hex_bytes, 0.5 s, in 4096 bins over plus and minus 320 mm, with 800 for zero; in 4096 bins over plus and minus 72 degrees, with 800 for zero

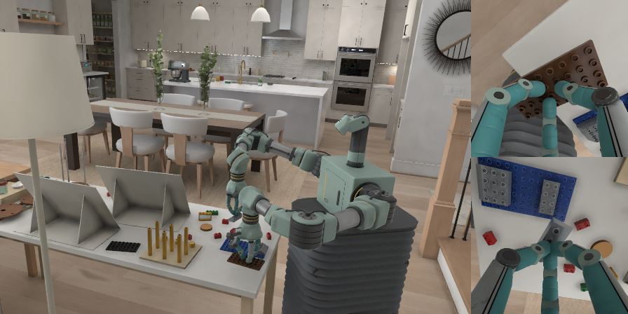R 35 687 1434, 0 100 1, -82 0 58, 0, tips 0 -7 147, 5 4 147, -6 5 147. L 81 744 1172, 0 100 0, -92 -1 39, 15, tips 0 16 145, 13 -7 145, -13 -7 145. Base. Camera 833, 1 29 96, 100 -5 0

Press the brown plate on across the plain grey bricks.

8B48279408018006E6FFF800800800800800800800800800800800800800800800FF480080A80380A7FA8067F47F7807800800800
